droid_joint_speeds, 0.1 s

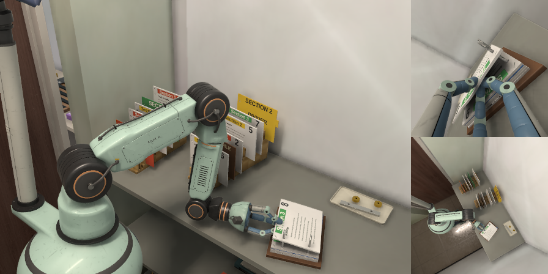R joints 24 61 125 -136 94 8, 369 -376 59, 37 -93 -6, -6 4 -100, 0, tips 0 -10 145, 6 5 145, -5 5 144. Torso joints 300. Base. Camera -505 -769 949, 67 52 -53, 61 -79 0

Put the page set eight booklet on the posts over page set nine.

[0.00, -0.02, 0.02, -0.01, -0.04, -0.02, 1.00, 0.000, -0.121, 0.070, 0.135, 0.080, 0.115, -0.130, 0.080, 0.110, 0.000, 0.000, 0.000, 0.00]
